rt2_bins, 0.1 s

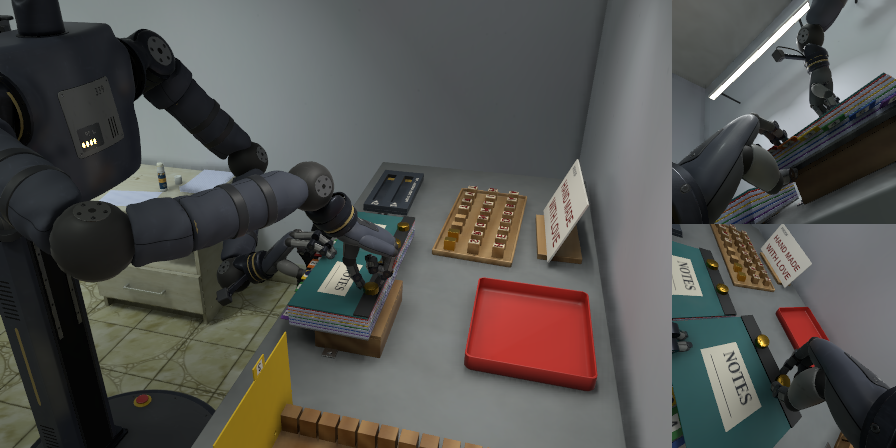R 616 8 892, -1 -1 -100, 80 60 -1, 4, tips 20 34 123, 15 63 124, 6 44 67, -10 40 60, -21 39 55. L 501 113 848, 99 2 -17, -17 -1 -99, 34, tips 15 -21 124, 23 -71 125, 6 -71 125, -11 -43 55, -22 -42 51. Base. Camera 846 -817 1433, -29 84 -45, 95 32 -2

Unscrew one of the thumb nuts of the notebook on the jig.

0 128 128 128 128 128 156 255 127 128 128 128 128 128 128 128 127 128 128 127 128 128 128 128 128 128 128 128 128 202 128 128 128 128 128 128 128 128 128 128 128 128 128 128 128 128 128 128
